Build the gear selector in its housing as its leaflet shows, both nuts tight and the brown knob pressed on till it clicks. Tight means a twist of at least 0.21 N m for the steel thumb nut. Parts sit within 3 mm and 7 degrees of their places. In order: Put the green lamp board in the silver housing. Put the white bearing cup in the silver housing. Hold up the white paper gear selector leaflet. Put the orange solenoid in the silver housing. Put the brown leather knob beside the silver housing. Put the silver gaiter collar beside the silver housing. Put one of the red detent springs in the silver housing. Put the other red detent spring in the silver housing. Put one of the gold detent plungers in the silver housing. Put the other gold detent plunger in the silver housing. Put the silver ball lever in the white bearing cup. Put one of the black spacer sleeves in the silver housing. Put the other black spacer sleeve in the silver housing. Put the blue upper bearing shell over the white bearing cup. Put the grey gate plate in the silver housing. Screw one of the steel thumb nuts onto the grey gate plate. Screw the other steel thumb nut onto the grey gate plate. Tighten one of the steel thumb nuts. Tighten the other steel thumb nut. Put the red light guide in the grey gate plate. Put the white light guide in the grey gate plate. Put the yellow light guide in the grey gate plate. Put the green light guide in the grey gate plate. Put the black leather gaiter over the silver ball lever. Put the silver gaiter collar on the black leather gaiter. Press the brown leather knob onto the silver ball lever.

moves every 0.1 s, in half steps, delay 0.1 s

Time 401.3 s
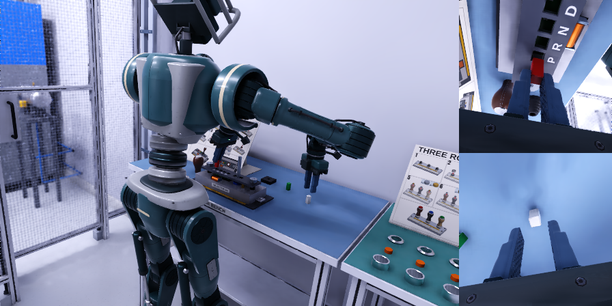C518 R584620531500600500534500406031e586551457 L493610560476595519437500422013e469519603

L502510499
L502510499
L500512500
L501512502
L500512500
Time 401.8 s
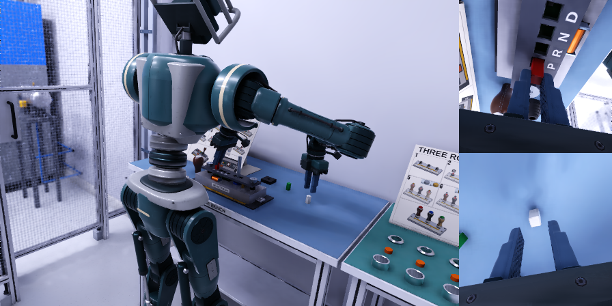C518 R584620531500600500534500406031e586551457 L493613560476595519437500422013e470520603

L500510500
L500510500
L500510500
L500510500
L500510500
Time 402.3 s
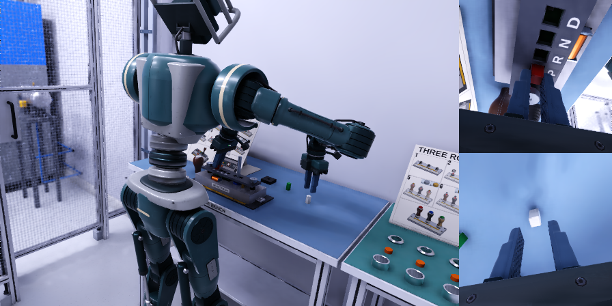C518 R584620531500600500534500406031e586551457 L493616560476595519437500422013e471523603

hold
hold
hold
R500518500500498500500
R502534499
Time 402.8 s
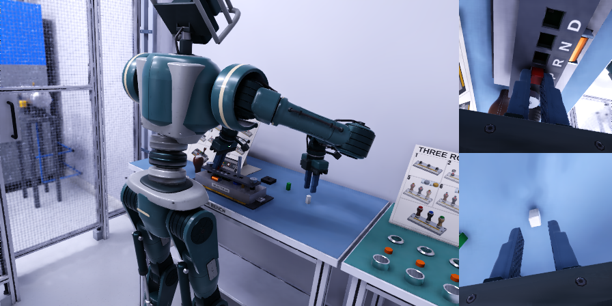C518 R584620531500600500535500406031e586551457 L493617560476595519437500422013e471523603

R502538499500498500500
R501532502502498499470 L500500500500500500510
R498518501 L500500500500500500506
hold
R500500500
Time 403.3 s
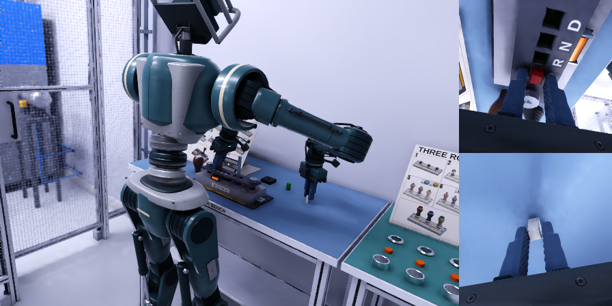C518 R585628531501600500536500407014e585554458 L493617560476595519437500422019e471523603

hold
hold
R500496500 L500496500
R491478502500494500500 L498478501
R478460508500486500500 L496458508
R450454516500466500500 L490458535496502495500
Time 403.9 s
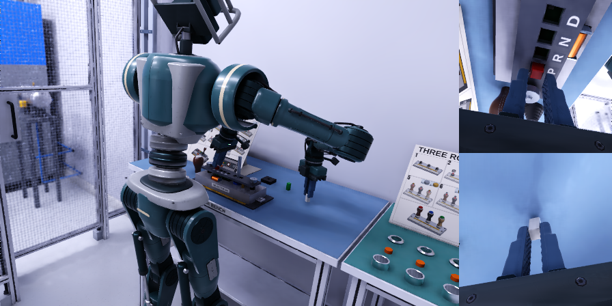C518 R583625531501600501539500408013e586554457 L493613560476595519437500422019e471522603

R423456523498448501500 L485472565491504489500
R410454529498438501500 L480490585488504486500
R407454529498436501500e506492547 L477506590487504485511
R405454527500436500500e504490557 L478514589487504485500e383502536
R404454529500434500500 L480516591487504485500
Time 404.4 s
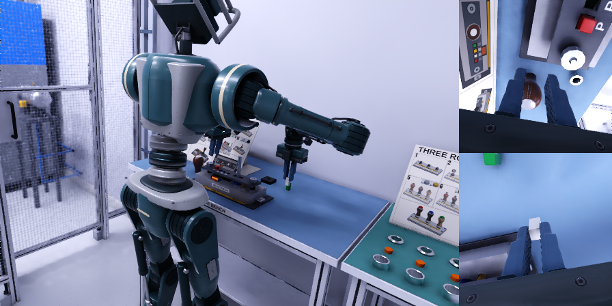C518 R561612538501600500580500440013e587552465 L488610580488599510434500424028e447517614

R404454529498434501500 L480518591488504486500e388532519
R407454529500434503500 L479518583490504488500e397536511
R407454529501436502500 L483514567491504489500e426520502
R405454527500436500500 L490508547494504492500
R405456527500434500500 L495504522
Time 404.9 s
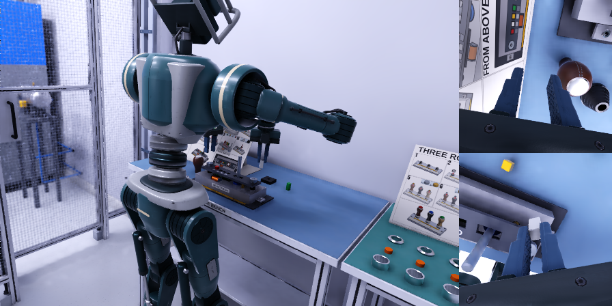C518 R535599546500600501600500499013e585550486 L483614602499600500432500427030e420523618

R407464529500434500500 L498502507
R408498528500436500500
R413538527498440501500
R421558525500446503500
R429562521501452502500
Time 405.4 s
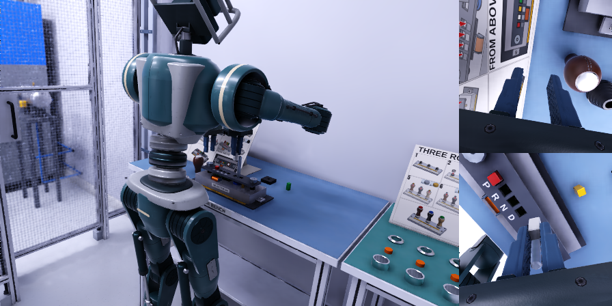C518 R510599554500600499583500556013e574549511 L482614604500600499431499427030e417523618

R445550515503462500500
R464532510501474502500
R484516506501488502500
hold
R500500500
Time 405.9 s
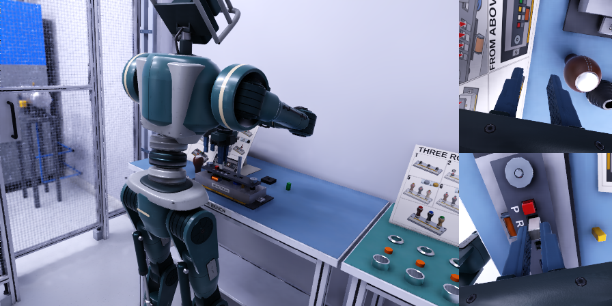C518 R499609557500600500565500576013e564555519 L482614604500600499431499427030e417523618

hold
R500500500
R500504497
R498506494
R498508494
R500510497
R500510500
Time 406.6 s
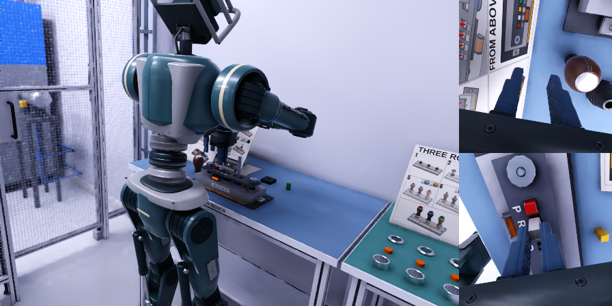C518 R498610556500600500566500575013e564556519 L482614604500600499431499427030e418523618

R500510500
R500512500
R500516497
R500518497
R500512497
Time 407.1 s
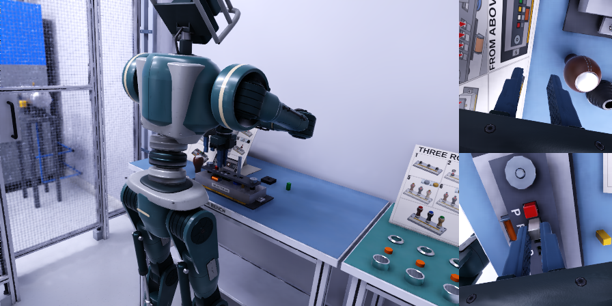C518 R498613556500600501566499575013e564557519 L482614604500600499431499427030e417523618

R500512497
R500512497
R500508497
hold
hold
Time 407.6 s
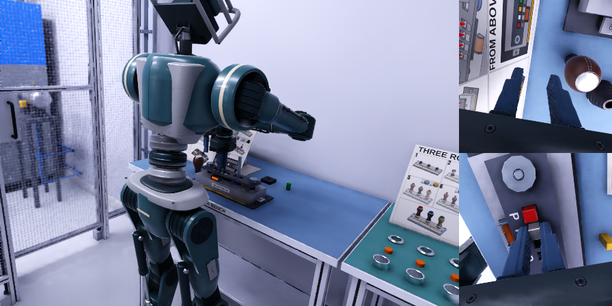C518 R498616556500600501566499575013e564558518 L482614604500600499431499427030e417523618

R500500497498498501510
R500500497498498501506
R500500497499500498500
hold
R501496502 L500500500
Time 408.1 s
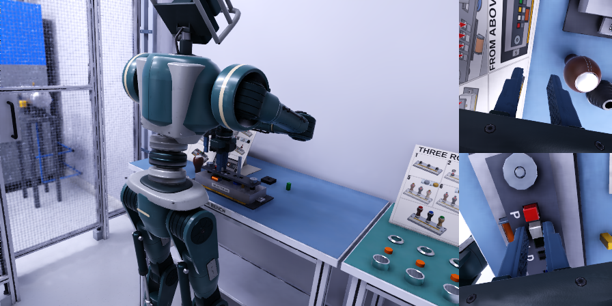C518 R498616556500600500565500576019e564558518 L482614604500600499431499427030e418523618

R506476500
R512452498
R535436494497504497500
R562428492496506495500
R578430490495508494500
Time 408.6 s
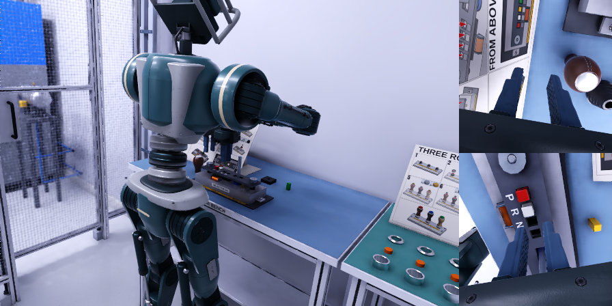C518 R504604555501600499567500575019e567553517 L482614604500600499431499427030e418523618

R583440487494508492511 L503500497
R592470488492508494500 L517502486
R601498486492508494500 L534506472
R604518483492510494500 L553508458
R605526485492510491500 L567510446
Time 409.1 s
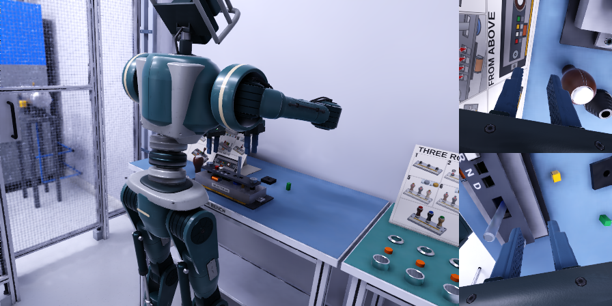C518 R529595551507600493572500569030e579544505 L487615599500600499431499427030e422524618

R603528486492510491500 L573510441
R602528485494508492500 L573510441e591510486
R602528485494508492500 L573512441e594512478
R602528485492510494500 L573512441e586514475
R602528485491510492500 L573510441e582518470
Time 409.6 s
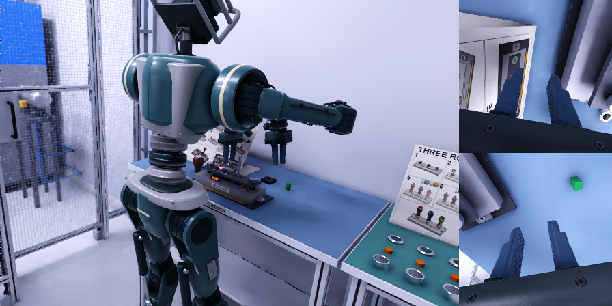C518 R558603547512598485578500562030e585544489 L508618583500600500431499427030e447527615

R602528485491508492500 L573510441e581520466
R599526484494508492500 L572510442e579516460
R595526485494508492500 L569512445
R578520487495506494500 L555508456
R555514493496504495500 L538504471
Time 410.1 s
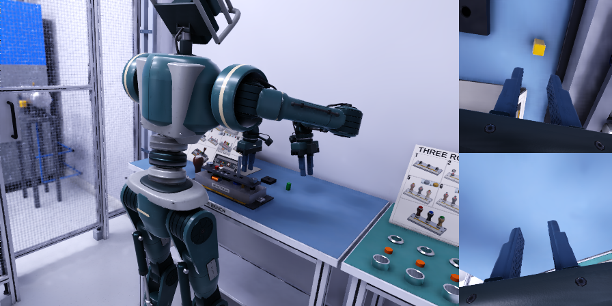C518 R585610542516596476583500556030e587544483 L527621567500600499431499427030e469532605

R526508497 L518504485
hold
R500500500
hold
L500502500
L500516500
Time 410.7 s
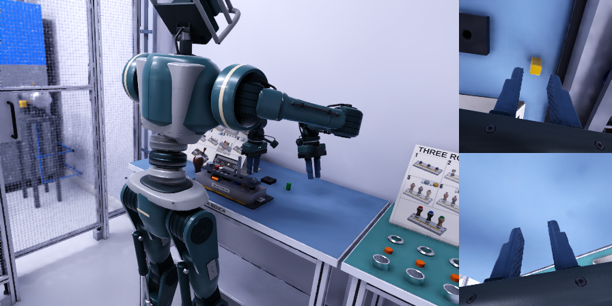C518 R590612542517595475584499555030e587544482 L531622564500600499431500427030e474534601

L497532500
L497538500
L500534500500498500500
L500520500
hold
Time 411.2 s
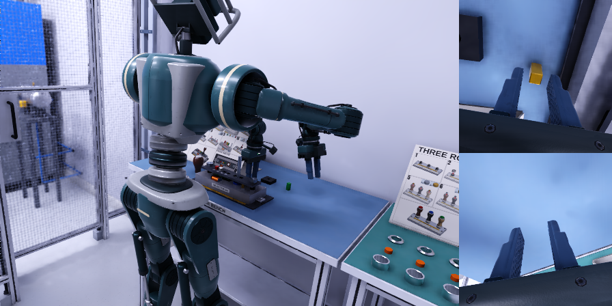C518 R590612542517595475584499555030e587544482 L531629565500600500432500427030e474538600

L500500500
L500500500500500500470
hold
hold
hold
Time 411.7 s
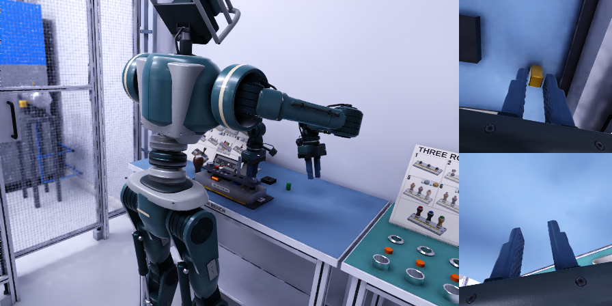C518 R590612542517595475584499555030e587544482 L530630564500600500432500427015e474539600

hold
hold
L500496500
L499476498
L493452498
L478432492
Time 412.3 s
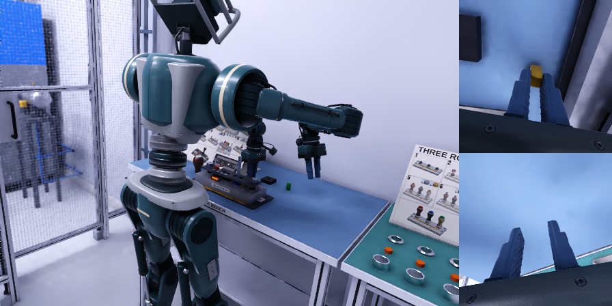C518 R590612542517595475584499555030e587544482 L530628564500600500432500427013e474538601

L461422485500498500500
L441426477501496502500
L427440470500494503500
L418468467498494501500
L415494467498494501500
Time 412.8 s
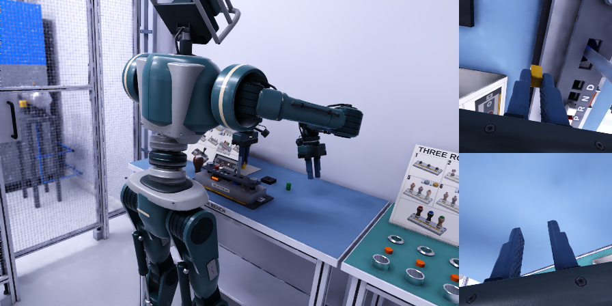C518 R590612542517595475584499555030e587544482 L518609559501600500434500425013e467525606

L431512474e485494507
L453518482501496502500
L478510490
L493504495
hold
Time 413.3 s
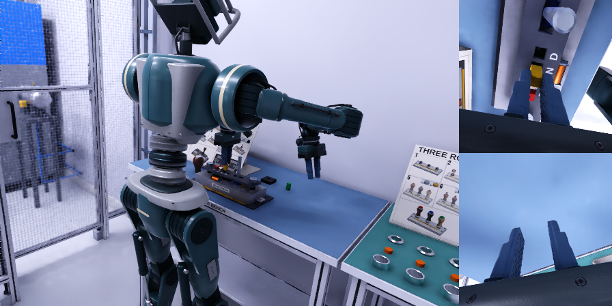C518 R590612542517595475584499555030e587544482 L503610553501600500437500422013e463523608

hold
hold
L500504500
L499508498500502500500
L499510498
L500510500
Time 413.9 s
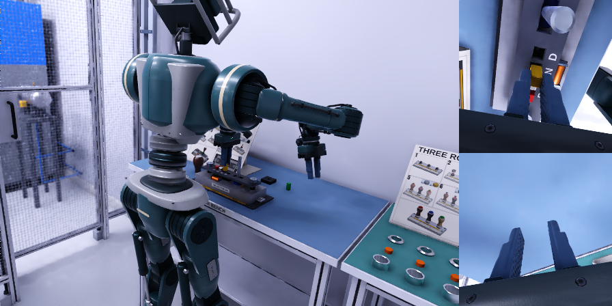C518 R590612542517595475584499555030e587544482 L502611553500600500436500423013e463524608

L501512502
L501512502
L500512500
L500516500
L500520500
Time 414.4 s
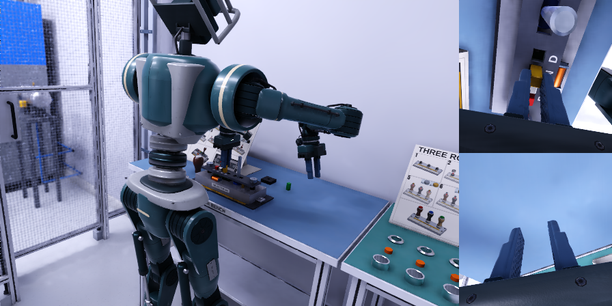C518 R590612542517595475584499555030e587544482 L502613553501600500436500423013e463525608

L500524500
L500500500
hold
hold
hold
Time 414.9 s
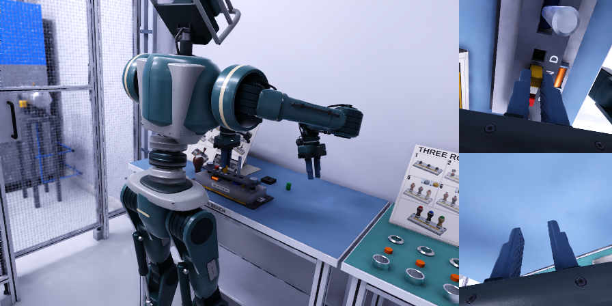C518 R590612542517595475584499555030e587544482 L502613553500600500436500423013e463525608

hold
hold
L500500500
L500502500
L500504500
L500506500
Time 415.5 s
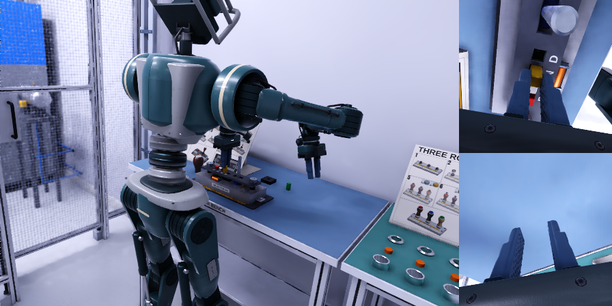C518 R590612542517595475584499555030e587544482 L502613553500600500436500423013e463525608

L500506500
L500504500
L500504500
L500506500
hold
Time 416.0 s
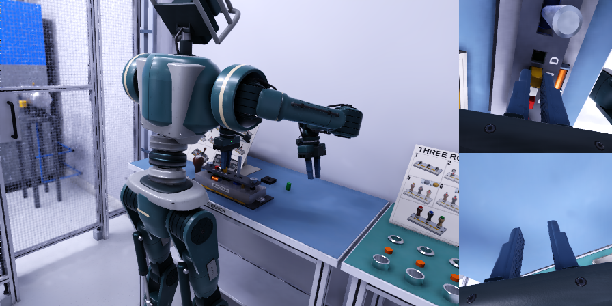C518 R590612542517595475584499555030e587544482 L502615553500600500436500423013e463526608

L500504500
L500504500
L500504500
L500504500
L500506500
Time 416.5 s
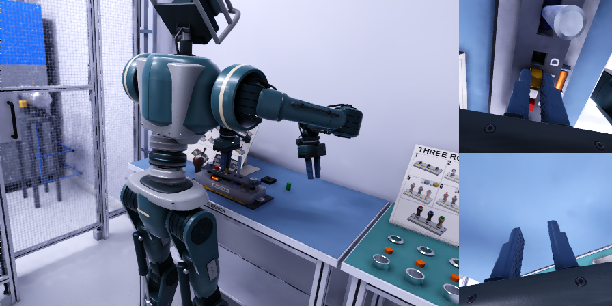C518 R590612542517595475584499555030e587544482 L502616553500600500436500423013e464527608

hold
L500504500
L500504500
L500506500
hold
